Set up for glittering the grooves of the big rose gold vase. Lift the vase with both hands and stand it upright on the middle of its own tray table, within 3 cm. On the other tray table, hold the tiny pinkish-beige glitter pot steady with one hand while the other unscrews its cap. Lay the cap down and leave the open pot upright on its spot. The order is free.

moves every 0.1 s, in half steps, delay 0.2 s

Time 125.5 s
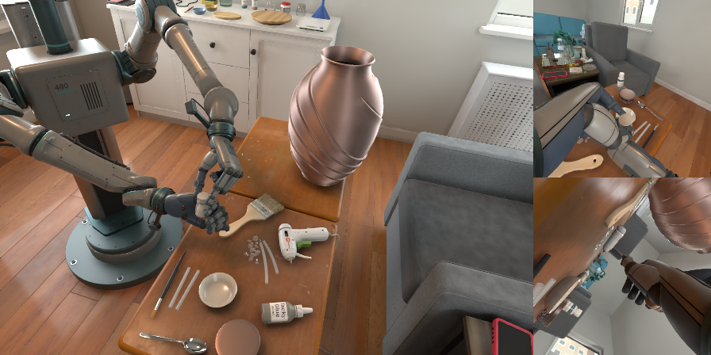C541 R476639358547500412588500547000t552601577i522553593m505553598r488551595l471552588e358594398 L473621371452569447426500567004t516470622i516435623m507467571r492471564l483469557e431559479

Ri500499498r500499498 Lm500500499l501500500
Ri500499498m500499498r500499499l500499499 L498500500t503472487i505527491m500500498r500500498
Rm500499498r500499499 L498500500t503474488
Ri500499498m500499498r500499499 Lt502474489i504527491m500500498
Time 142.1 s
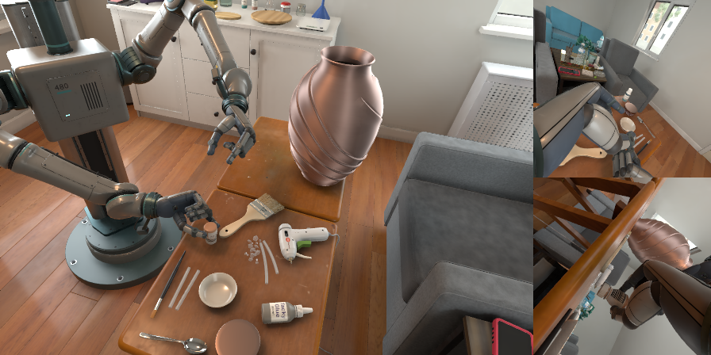C541 R473649373574512434567498574008t515526622i516566623m507532571r492528565l483531557e349596391 L481609392450544425417500556020t515480622i515425623m506464587r492468578l482468570e443556510

R497472496563494487500i506459482
R497476496574492484500i507460482r500501498
R497482495580490483500t506535483i507462484
R497486495583490485500t505530487i506466488
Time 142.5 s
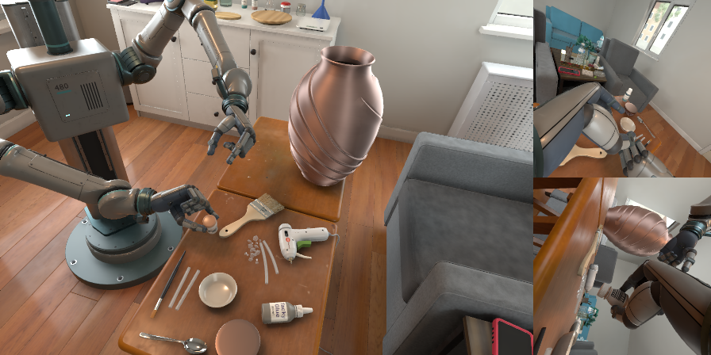C541 R473642373578529445562464569007t514528621i516566623m507533570r492528565l483531557e344598388 L481609392450544425417500556020t515480622i515425623m506464587r492468578l482468570e443556510

R497490495585490486500t504526490i504471491r500500498 L500502498500502502500
R497492495585490488500t503522492i504475493 L501508496498504502500
R499496494586490490500t502517495i501482496e506518501 L504518491495508505500
R498498492584490493500t503513497i498486497 L507528484491512508500
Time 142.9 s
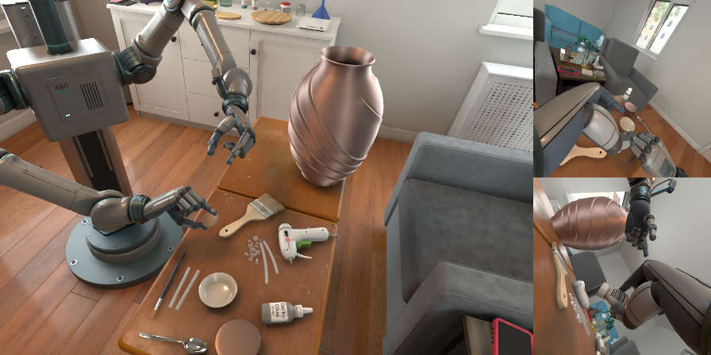C541 R473640373585544471553427543007t515527622i516566623m507533570r492529565l483531556e342602386 L481609392449544426417500556020t515480622i515425623m506464587r492468578l482468570e443556509

R498502492585490494500t503510497i501490498 L510534481488514511500
R499504494587492494500t502509498i501494499 L508536480488514511500
R501506496587492496500t501507498i501496499m500500502r500501500l501500503 L508536482488514511500
R499506494585490496500t500509498i500494499m500500504r500501501l500500504e509522502 L506534482489514508500
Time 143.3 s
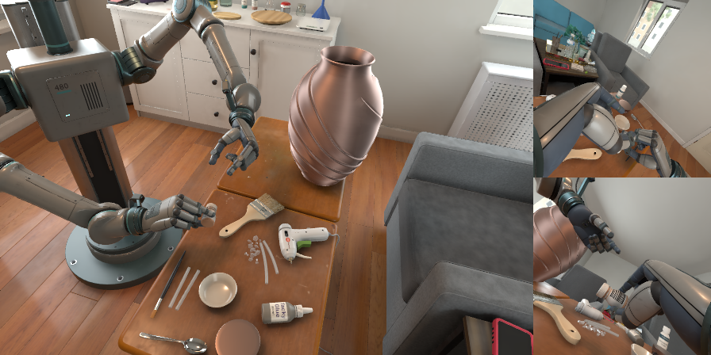C541 R472640372588545512547413486009t516525622i515565623m507533570r492529564l483531556e344605387 L482615389440535428423499564020t515480622i515425623m506464587r492468578l482468570e449563506

R499510494585490498500t501515496i501489498m500500502r499500500l500500503 L505534483489512508500
R499512496584492501500t501520494i502484496r499500498l500500501 L503534485491510508500
R500514498584492503500t502521494i503483496m500500498l501500499 L503534485493508508500
R500516498585492505500t502519494m500500498r500500497e502512502 L501530485493508506500e514540481
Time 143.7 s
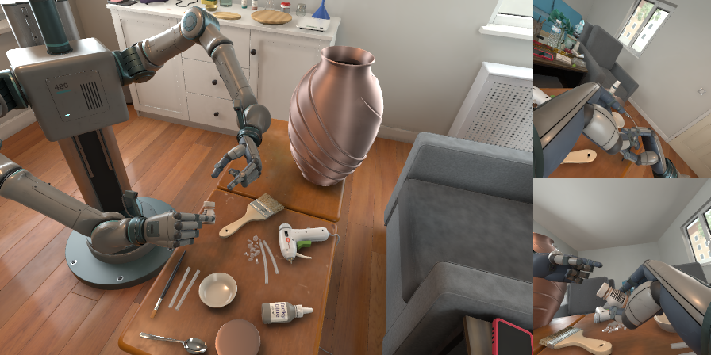C541 R472641372587526542548437439009t516525622i515565623m507533573r492530566l483531559e346609388 L483622385431525432430499571020t515480622i515425623m506464587r492468578l482468570e455572499

R500516498577492504500t502521493i503479495e502510500 L499528488495506505500e513536483
R500512500562494505500t502522492i503478494m500500498e502504502 L500526490495506505500e509532484
R500508500546494505500t502521493i503479494e502500502 L498520492
R500504500529496502500t502518494i503482495 L499514494498502500500
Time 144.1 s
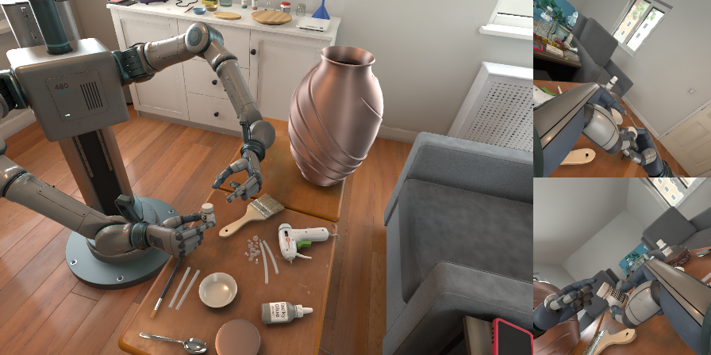C541 R472643372584502554553477418008t516527622i516566623m507533571r492529565l483531557e347611388 L483628382426520435434499575020t515480622i515425623m506464587r492468578l482468570e459581494

R500502500515498501500t501517495i502483496 L499506496498502500500
R500500500506500501500t502523492i503477494
R500500500t504533485i506466487m500500501
Rm500499500
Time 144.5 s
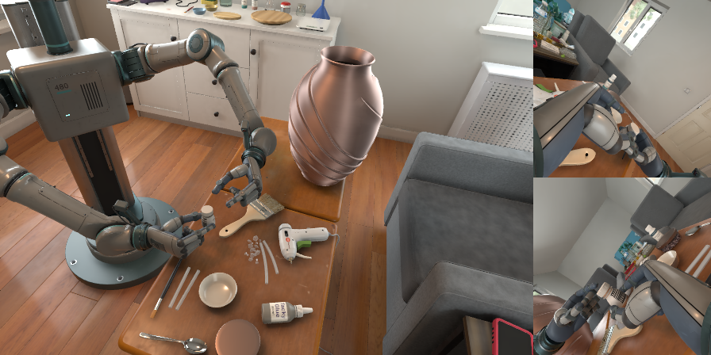C541 R472644372582489556556500417008t515527622i515566623m507533570r492529565l483531557e348611388 L482631381424518437436500577020t515480622i515425623m506464587r492468578l482468570e459585492

Rt503527489i505473491
Rt502521493i504479494m500500499 L500502498500502502500t500498500i500501500
Rt501518494i503481495 L497504495500504502500
L491506486498510502500
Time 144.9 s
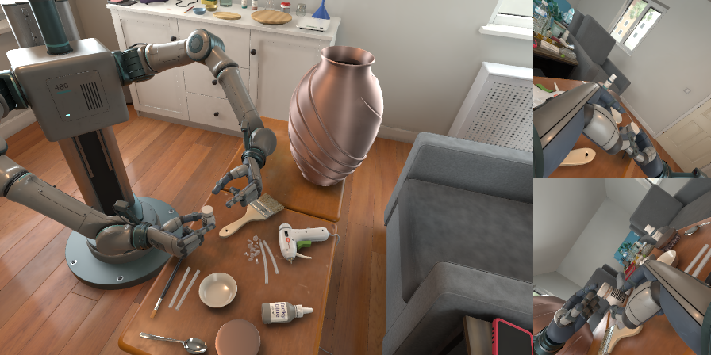C541 R472644372583489555556500417007t516527622i515566623m507532570r492529565l483531557e348611388 L482631381424518437436500577020t515480622i515425623m506464587r492468578l482468570e459585492

Ri502479495 L485510479498518502500
Rt502521492i503477493 L481514475498518502500
Rt503524491i505474492 L479512480498514502500
Rt502521493i503478494 L480510484498510502500
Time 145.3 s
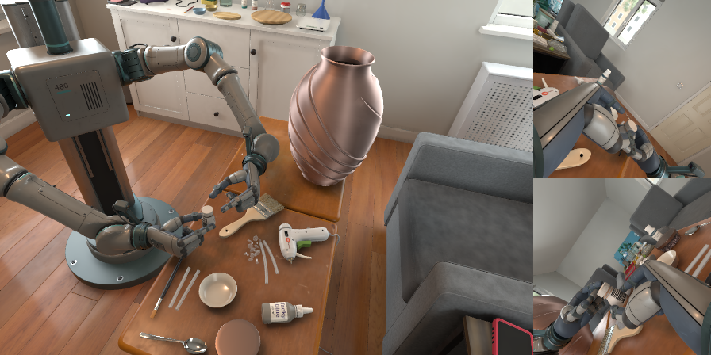C541 R472644372583489555556500417007t515527622i515566623m507533570r492529565l483531557e348611388 L480633378418516445444499583018t515478622i516426623m506464587r492468578l482468570e459589487

Rt503523492i503476493 L483506489498506500500
Rt504530488i502469489 L488506492498504500500
L493502495
Rt504528489i504470490 L495502497
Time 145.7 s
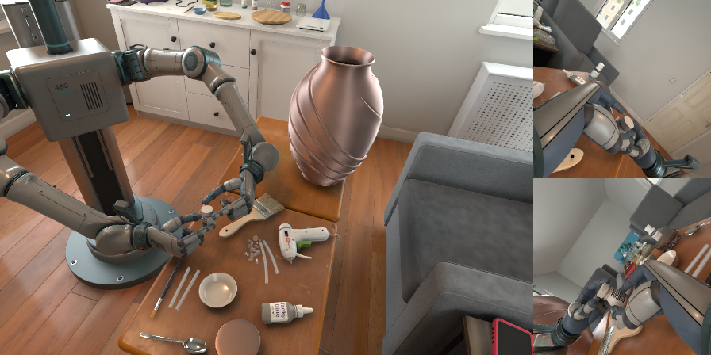C541 R472644372583489555556500417007t514527622i515566623m507533570r492529565l483531557e348611388 L476635375415514450449500586018t515478622i516426623m506464587r492468578l482468570e457593481

Rt504525491i504474492
Rt504522492i502478493
Rt504517495i497482495
Rt505514496i496486496
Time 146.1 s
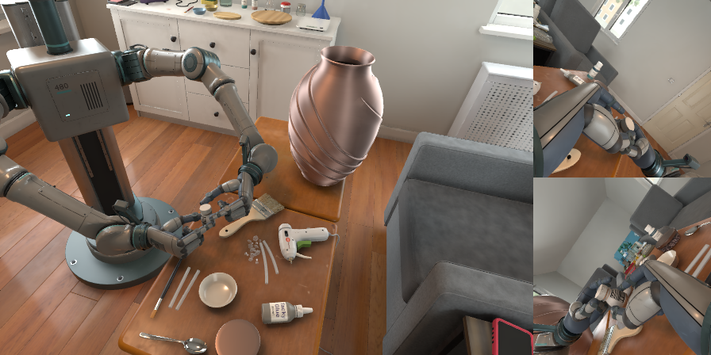C541 R472644372583489555556500417007t514527622i522565623m507533570r492529565l483531557e348611388 L475635374414514451450500587019t515479622i516426623m506464587r492468578l482468570e457594481

Rt505521493i500478494m500500501 Lt500489500i500507500
Rt504525490i503474492
Rt503528489i505471491 Lt500495500i500507500
Rt502524491i504475493 Li500502500
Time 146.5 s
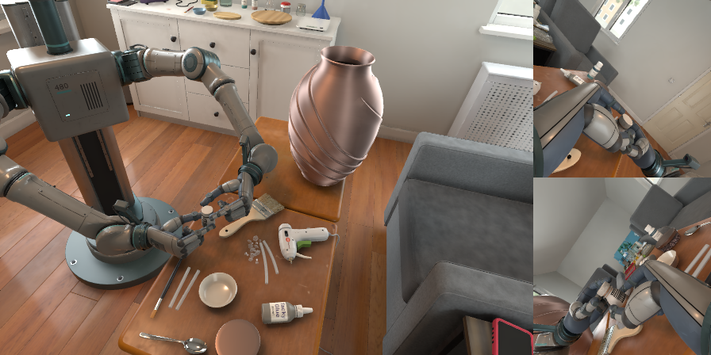C541 R472644372583489555556500417007t517527622i515566623m507533570r492529565l483531557e348611388 L475635374414514450450500587011t515473622i516430623m506464587r492468578l482468570e457594481

Rt502521493i504479494m500500499 Lt502483493i503520495m500501498r500501498l501500499
R500500500t501518494i503483496 Lt504466483i506537486m500502496r500501496l501501496
Rt501514496i502487497 Lt506457474i509546476m500502496l502501496
Lt507457473i509546475m500502496r500501496l502501496
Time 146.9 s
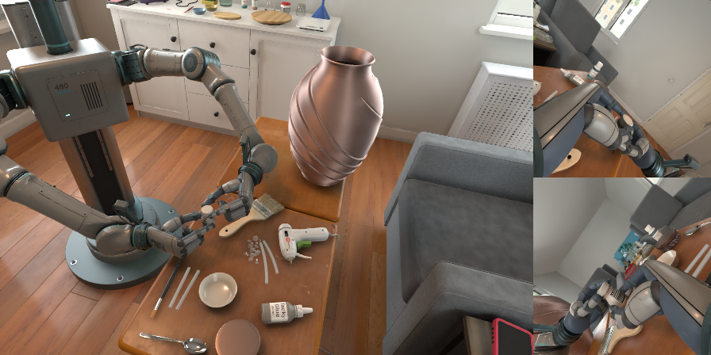C541 R472644372583489555556500417008t517526622i516565623m507533570r492529565l483531557e348611388 L475635374414514450450500587005t515469622i516435623m506464586r492469577l482468570e457594481

Rt501514496 Lm500502496r500501496l502500496
Rt501520494i502481495 Lt506459475i509546476m500501496r500501496l501501496
Rt503529489i505471491m500500501 Lt505464479i508541480m500501496r500501496l501501496
Rt503532486i506467488 Lt504468483i507537484m501501496r500501496l501501496
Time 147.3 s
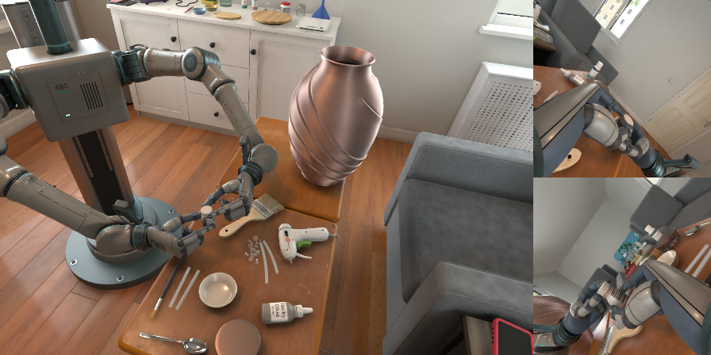C541 R472644372583489555556500417008t516526622i515566623m507533570r492529565l483531557e348611388 L475635374414514450450500587001t516467621i515435622m506467581r492470573l483469565e457594481

Lt504472487i506532488m501501496r500501496
Rt502527489i505473491m500500499 Lt503475488i505529490m500501496r500501496
Rt502522492i504477493 Lt503477490i505527491m500501496r500501496l500499499
Rt501511497i502488498m500500499r500500499 Lt501488496i502514497m500500499r500500499
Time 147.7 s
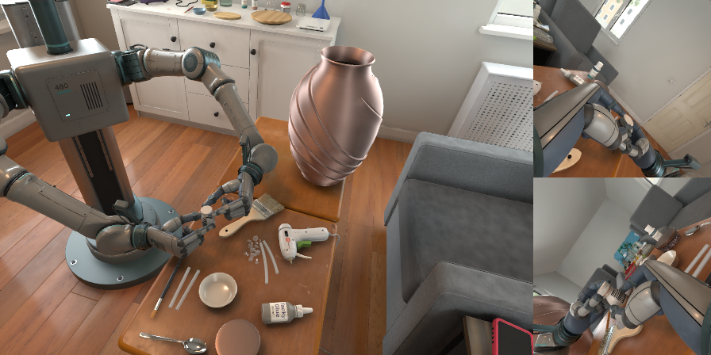C541 R472644372583489555556500417007t516527622i515565623m507533571r492529565l483531557e348611388 L475635374414514450450500587001t515468621i515435623m507468576r492471569l484470560e457594481

Rt500501500i500499500m500500501r500500499l499500500 Lt500499500i500501500m500500502r500499501l500500501
Rt500499500i499501500r499500500l499500500 Lt500502500i500498500
Rr499500500l501500500 Lt500503499i500496500r500500501
Rr500500501l501500500 Lt500507499i500494500m500499503r500500503l500500502
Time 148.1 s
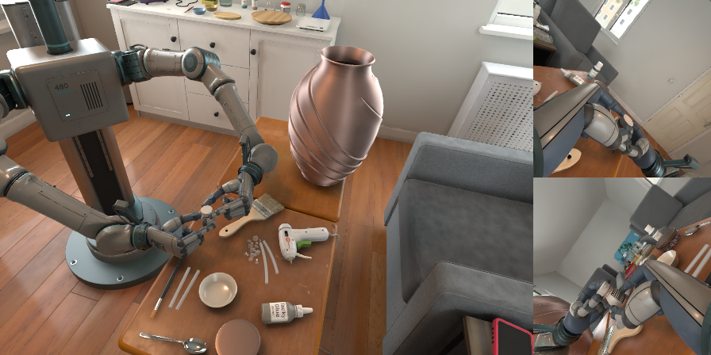C541 R472644372583489555556500417009t516526622i516566623m507533570r492529565l483531557e348611388 L475635374414514450450500587003t515469622i515434623m507468574r492471568l483470558e457594481

Ri500499500r501500500 Li500493500m500498505r499499506l499499505
Lt500504501i500497500m500498506r499498506
Lt500500501i500502500m499498505r499498505l499499507
Rt500502500i500498500 L498500500i500503500m499497505r500499504l500498507
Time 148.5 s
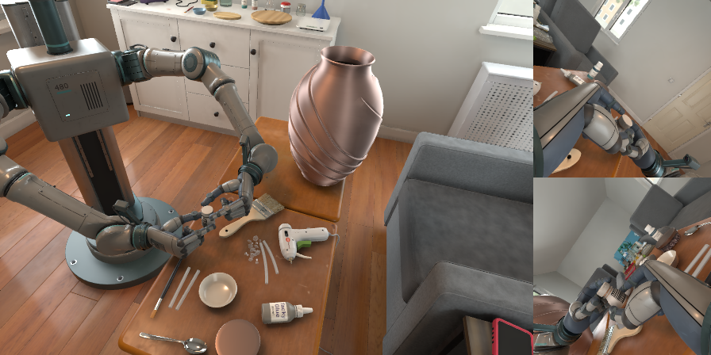C541 R472644372583489555556500417011t516525622i515568623m507533571r492529565l483531557e348611388 L475635374414514450450500587014t515476621i515427623m507467579r492471573l483470562e457594481

Rt500502499 L496500499m499499503
L495500497m500499503
Lm500499502l500500502
Rt500503500
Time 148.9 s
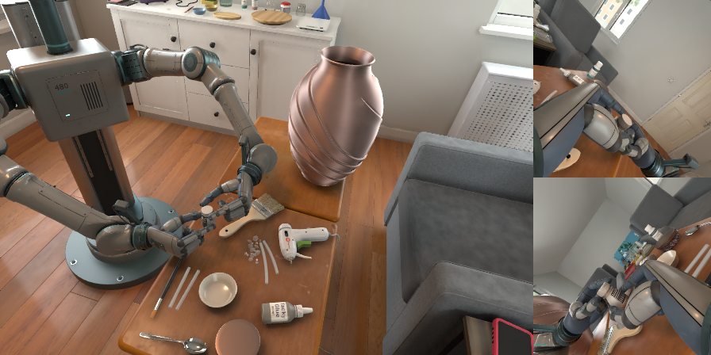C541 R472644372583489555556500417010t516525622i515567623m507533571r493529565l483531557e348611388 L474635374414514450450500587013t515476622i515430623m506464585r491469578l482468569e457594481

Rt499505499i501493499m499503515r499502512l500501514 Ll500500501
Rt500511497i502487498m499502512r499501509l500501511
Rt502524492i504474493m500501506r499501504l500501506 Lt500495500i500508499
Rt505538482i508460483m500499497r500499496l501500498
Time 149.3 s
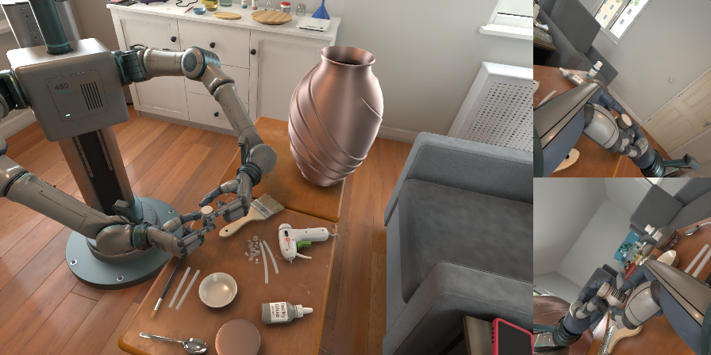C541 R472644372583489555556500417010t516525622i515567623m507533574r493529568l483531560e348611388 L474635374414514450450500587014t515476622i515430623m506464586r492469578l482468570e457594481

Rt507546473i510454475m500499496l501500496 Lt500495500
Rm500499496r500499496l501500496 Lt501492498i501506499
Rt507547473i510453474m500499496r500499496l501500496 Lt503474489i504525492m500502497r500501497l501500498
Ri511452473m500499496r500499496l501500496 Lt506460478i509542481m500502496r500501496l501501496
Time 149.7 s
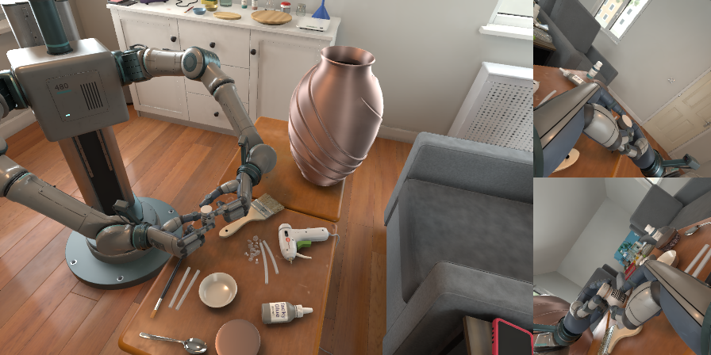C541 R472644372583489555556500417007t516527622i515564623m507533579r492530571l483531563e348611388 L474635374414514450450500587008t515472622i515435623m506463586r492469578l482468570e457594481

Rt507544474i511450473m500499496r500499496l501500497 Lt507458474i510547475m500502496r500501496
Rm500499496r500500496l500500497 Lt507458474i510547474m500502496r500501496l501501496
Lt507459475m500502496r500501496l501500496
Ri511449472m500500497r500500497 Li511549473m501501496r500501496l501500496
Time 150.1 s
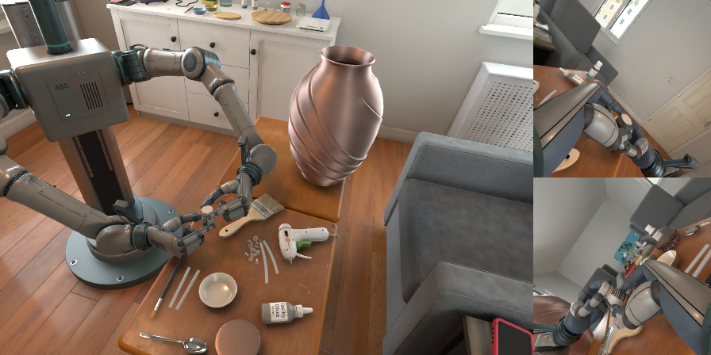C541 R472644372583489555556500417006t516529621i515566623m507533574r492529567l483531559e348611388 L474635374414514450450500587003t515468621i515435623m506465583r492470575l483469567e457594480

Lt507460475m501501496r500501496l501500496
Lm500501496r500501496l501500496
Lm500501496r500501496
Lm500501496r500501496l500500497
Lm500501496r500500496
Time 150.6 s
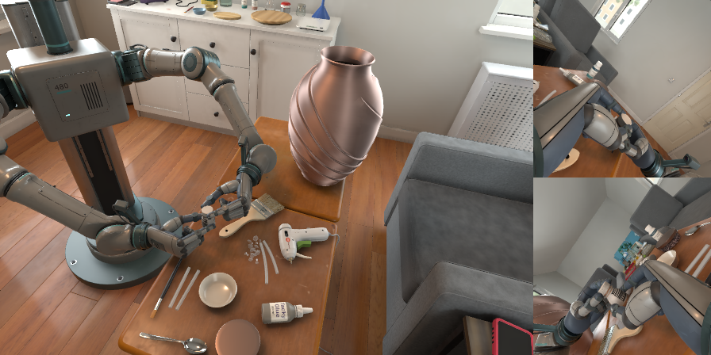C541 R472644372583489555556500417005t516529621i515567623m507532571r492528564l483531557e348611388 L474635374414514450450500587001t515467621i515434623m507467577r492471570l484469560e457594480

R500500500500504500500 L500498500500496500500
R498502502500512500500 L498498500500488500500m500500497r500500497
R496500503500520500500 L496498503500480500500
R496500503500528500500 L497498505500472500500t507461476m500499498r500499498e513470544
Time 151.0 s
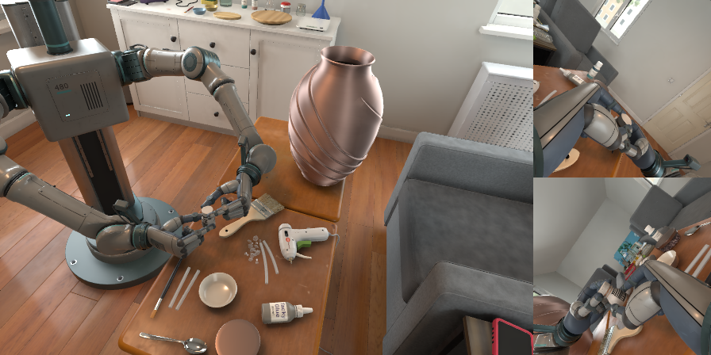C541 R472644372583489555555500416005t516529621i515567623m507532571r492528564l483531557e347611388 L474635374415514449449500586001t515467621i515434623m507468573r492472566l483469557e457593481

R497500505500532500500t506541476m500500499 L497500505500468500500
R497502507500534500500t506540477i512447471 L495500505500466500500t506464478i511552471r500499498
R499502506500534500500 L495500503500466500500
R499500504500534500500 L496500503500466500500t506466480
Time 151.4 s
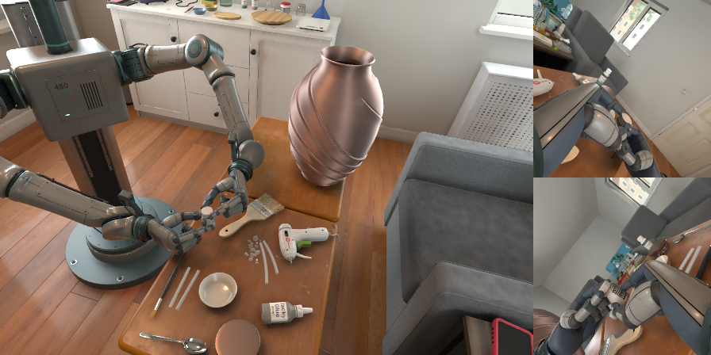C541 R472644373592489538539500408004t516531620i515569623m507532570r492528564l483531557e344612387 L474635374426513434434500575000t515465620i515432623m507468570r492472565l483469556e459587489

R499500504500536500500 L498500502500466500500
R499500504500536500500 L496498503500466500500
R499500504502532500500 L496498503500468500500e492480502
R499500504502526500500 L498498502500474500500
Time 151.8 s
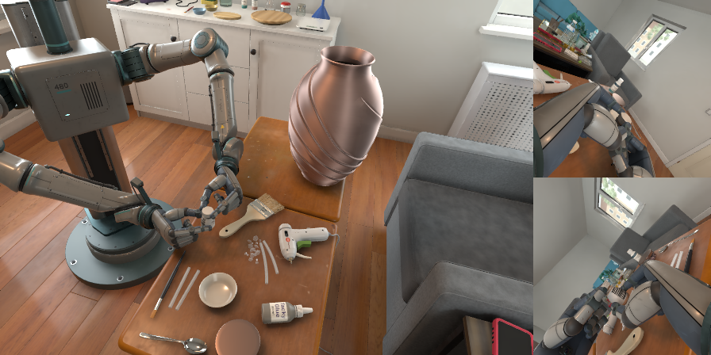C541 R472644373598490514515500401004t517531620i515569623m507532570r492528564l483531557e348611388 L473635374444514418417500556000t516464619i515431623m507467570r492471564l483469556e462586498

R500500502500516500500 L502500502500482500500
R500500500500508500500
Lt504466481
hold
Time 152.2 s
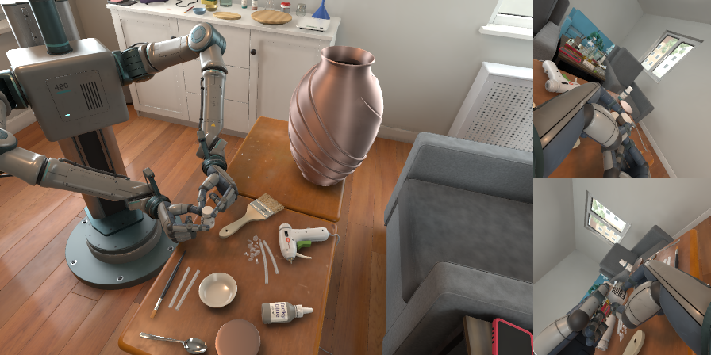C541 R471644373599490497497500400004t517531620i515568623m507532570r492528564l483531557e353611391 L473635374459514410409499541000t516465619i515432623m507467570r492471564l483469556e460582496

hold
Rt502522491i505470491 Lt501481492i505530491r500500499
Rt500499500i500499500r500500499 Lt500499500i500499500r500500501
Rt500499500i500502500r500501500 Lt501501499i500496500r499500500
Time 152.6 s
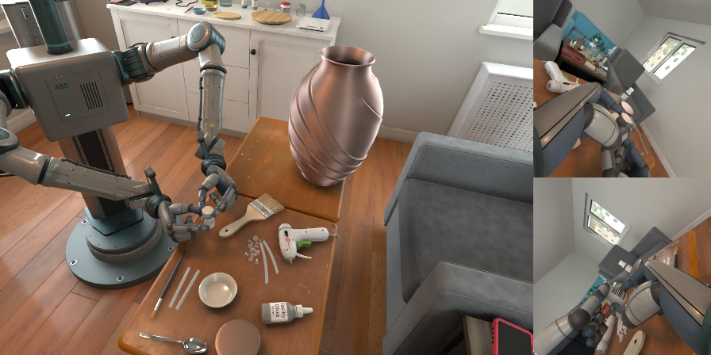C541 R472644373599490495495500400004t517531620i515568623m507532570r492528564l483531557e353611391 L473635374461514409408499539001t516466620i515432623m507467570r492471564l483469556e460582496

Ri500502500r499500500 Lt500501499i499494500r500500499
Rr500499500 Lt500508500i500494500m500500503r500500503l500500502
Rr500499500 Lt499509501i500495500m500499510r500500505l499500508
Li500499500m500499507r499498509l499500506
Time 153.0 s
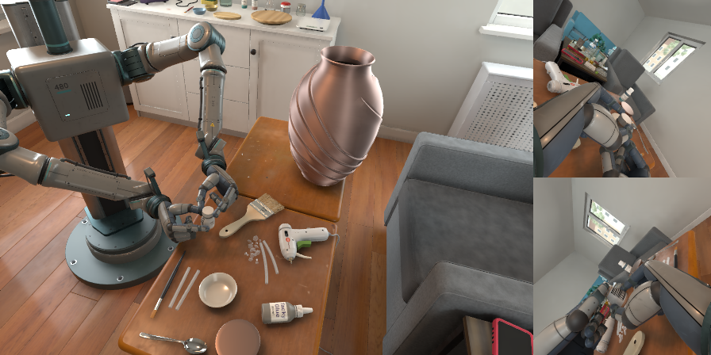C541 R471644373599490495495500400009t516528621i515571623m507532570r492529564l483531557e353611391 L474635374461514409408500539005t516469620i515429623m507467570r492471565l483469557e460582496

Rt499503500i501491499m499504516r499503513l500501514 Lt499503501i500503500m499497510l500500506
Rt500509498i502485498m500503513r499503510l500501511 Lm499498507r499498506l500499506
Rt501516495i503479495m500501506r499502503l500501505 Lm499498507r500499504l500498507
Rt501518494i502482496m500499496r500499496l501500497 Lm500499503
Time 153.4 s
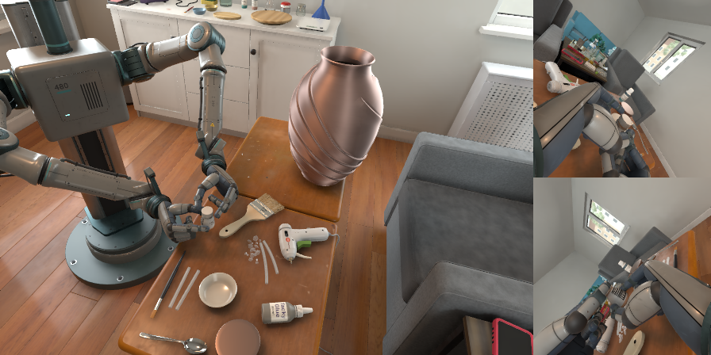C541 R471644373599490495495500400008t516528621i515570623m507533573r492528568l483531560e353611391 L474635374461514409408500539016t515477621i515426623m507466579r492470573l482469563e460582496

R500500498500494500500t501512497i501489498r500499496 L500500500500506500500m500499503
R500500498500486500500t502516495i502486497m500499496r500499496l501500496 L502502500500514500500
R501500496500476500500t502519494i503482496m500499496r500499496l501500496 L504502499500524500500l500500501
R503500493500468500500t502516495i502484497m500499496r500499496 L506502499500532500500e517536513
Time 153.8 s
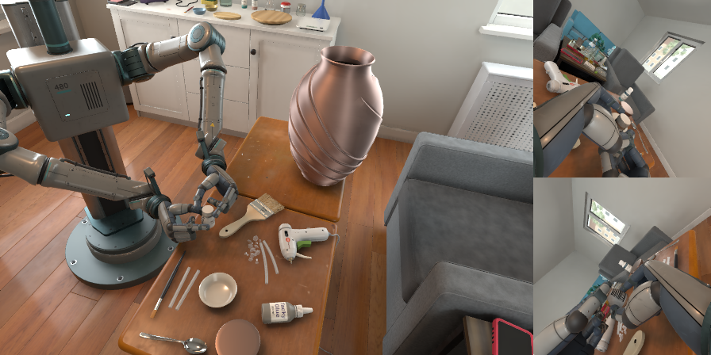C541 R471644373599490496496500400008t516527622i515567623m507534579r492530572l483531564e352611391 L473635374460514409408500540016t515477622i515428623m506464585r492469578l482468569e460582497

R500502492500462500500t502513496i502486497m500499496r500499496l501500497 L508502498500536500500e504518489
R500504490500460500500t501511497i501489498m500499496r500500496 L505500497500540500500e491504467
R500502490498458500500t501508498i501492499m500500496 L501500496500542500500
R503502493498458500500t501507498i501493499m500500498 L503502495502542500500
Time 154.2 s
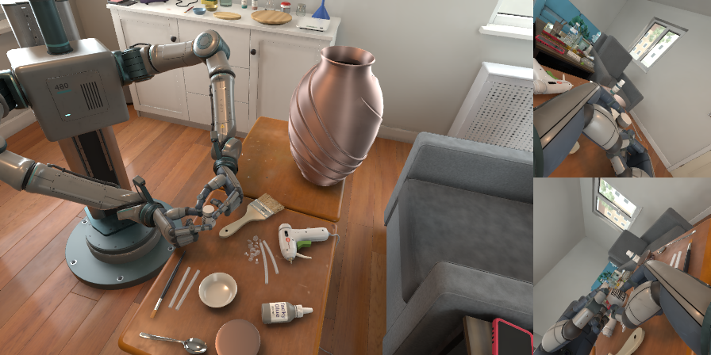C541 R472644373598489519519500402007t516528622i515567623m507533574r492528567l483531559e347611388 L474635374441513420420500559016t515477622i515428623m506464587r492469578l482468570e463588498

R503502493500460500500r500501498l500500501 L503500495502540500500
R501502496500468502500t500505498i500495499m500500502l500500502 L503500495500534500500
R502498498500478502500t500504499i500496499m500500504r499501500l500500503 L504500497500522500500
R502496500500488500500m500501505r499501502l500500504 L502500500500510500500
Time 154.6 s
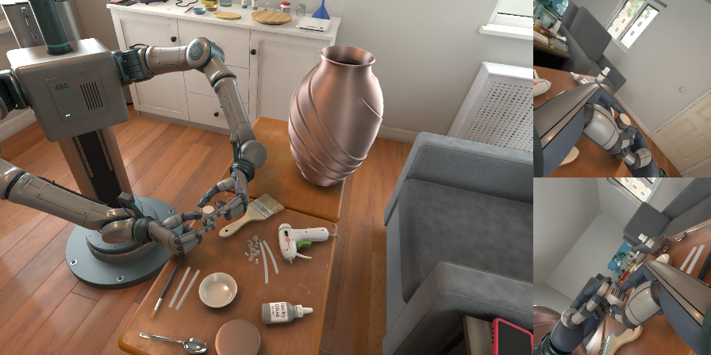C541 R472644372588489547547499412008t516527622i515567623m507533570r492529565l483531557e345614387 L474635374420514442441500581016t515477622i515428623m506464587r492469578l482468570e459591486

Rt501510498i501492499m500501505r499500503l501500505
Rt502519494i503482497 L500500500
Rt503531487i505469490m500500501r500500499l501500501
Ri506467489m500499497r500500496l501500498
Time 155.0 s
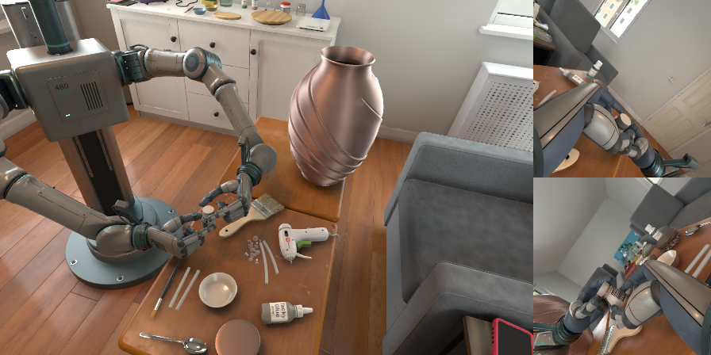C541 R472644372582490556556500417008t516527622i515568623m507533575r492530568l483531560e347613388 L474635374414514451450500587016t515477622i515428623m506464587r492469578l482468570e458595482

Rt502522491i502476493m500499496l501500497 L504498501
Rt502516494i500484496m500499496r500500496l501500497 L505498503t500496500i500504500
Rt502511496i502490498m500500496r500500496
Rt501508498i501492499 Li500505500
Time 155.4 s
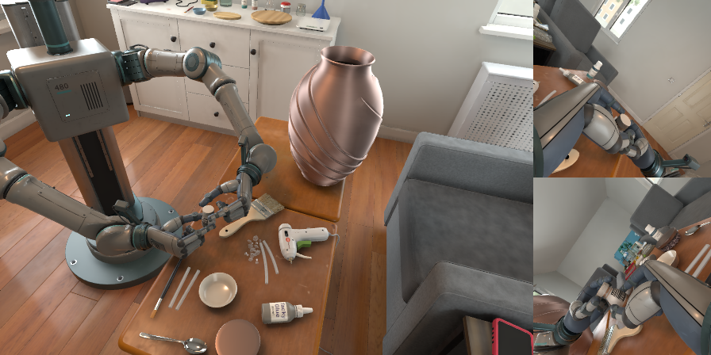C541 R472644372582490556556500417006t516528622i515566623m507533574r492529567l483531559e347613388 L474635374414514450450500587016t515477622i515428623m506464587r492469578l482468570e458595482

Rt501507498i501493499 Lt500497501i500505500
Rt501511497i501489498 Lt500497501i500502500
Rt502509498i501491499 Lt500496500i500499500
Rt501507498i500494499 Lt501490497i502512498m500500498r500500499l501500500
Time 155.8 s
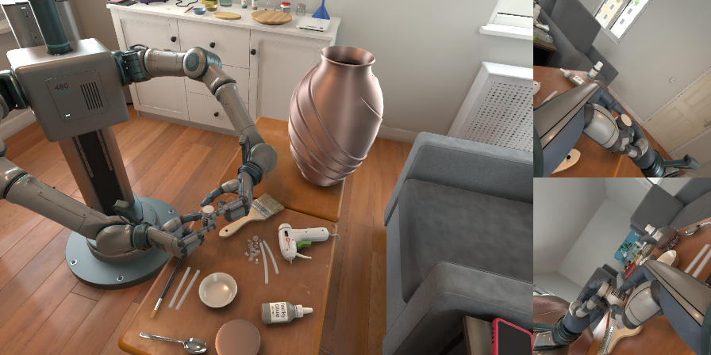C541 R472644372582489556556500417008t516528621i515568623m507533571r492529565l483531557e347613388 L475635374414514450450500587010t515473622i515432623m506464587r492469578l482468570e458594482

Rt501508498i501493499m500500501l500500501 Lt502478491i504527492m500502496r500501496l501501497
R498500500500504500500t501507498i501495499l500500502 L500500500500496500500t503473488i506533489m500502496l502501496
R498500502500514500500t500505499i500496500m500500503r500500501l501500503e482514492 L498500502500486500500t503477490i505526491m500502496r500501496
R496502503500526500500t501507498i500495499m500500504r500500502l501500504 L497500505500476500500t502484494i503519495m500502496r500501496l502500496
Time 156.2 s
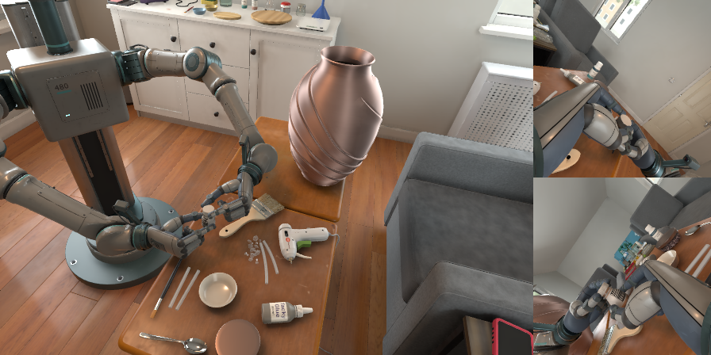C541 R472644372582489556556500417008t516527622i515567623m507533571r492529565l483531557e347613388 L475635374414514450450500587005t515470622i515435623m506464585r492469577l482468569e458594482

R495500505500536500500t501513496i501488498 L495498505498464500500t501490496i499513497m501501496r500501496l501501496e519472559
R496502509500542500500t503519494i503479496m500500501r499500499l501501502 L493498506498458500500t503480492i496519494m501501496r500501496l501501496
R498500509500544500500t503521492i504477494m500500498r499500497l501501499 L493500508500458500500t504479492i502522493m500501496r500501496l500501496
R500502508500542500500t503519493i503479495m500500497 L493502506502458500500t503486496i501514497m500501496r500501496e524520564
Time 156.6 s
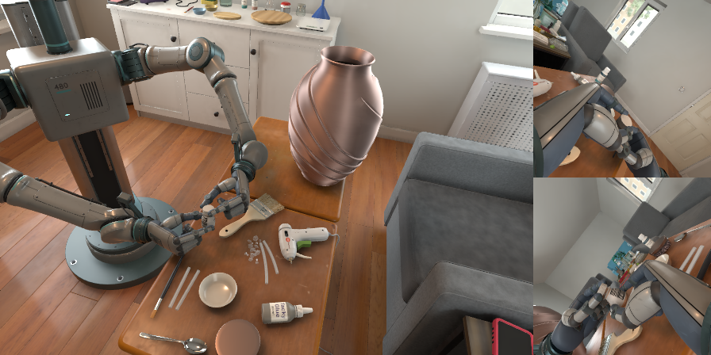C541 R472644373591489540541500409007t516528621i515569623m507533574r492529567l483530560e343616386 L475635374424513436435500576004t515471621i518436623m506467580r492470572l484469564e460589490

R499500506500538500500t502515495i502485497m500500497r500500496l501500498 L495500503502462500500t502493498i499508498m500501496r500501496l501500497
R499500506500536500500t501513496i501488498m500500497 L496500503500466500500i498507498m500501496r500501496
R499498506500534500500 L498498500500468500500t502493498m500500496r500500496
R501498506500530500500t501511497i501490498 L498500500502470500500t502492498l500499499
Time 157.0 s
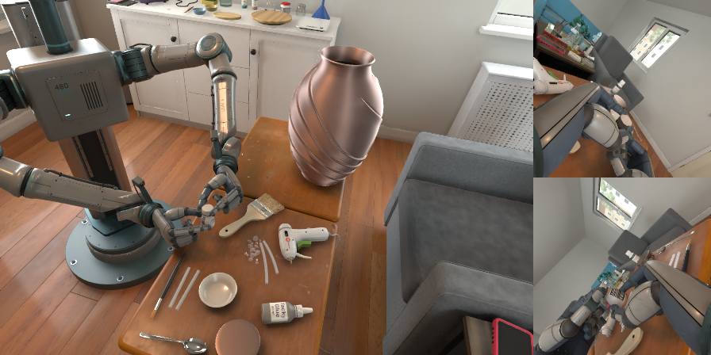C541 R471644373599490512512500401007t516527621i515567623m507533572r492529566l483531558e346616388 L474635374447513416416500554004t516471621i516436623m507468575r492472568l483470559e465591502

R503498504500520498500t501508498i500494499 L500500502502478498500t501496499i500504499m500500499r500500499
R502498502500510498500t501506498i501495499m500500501l500500501 Lt499500500i500499500m500500502r500500501l500500501
Rt501509498i501493499m500500503r499500500l501500503 L502500500500496500500t500502500i500498500
Rt502514496i502488498 Lt500504500i500496500
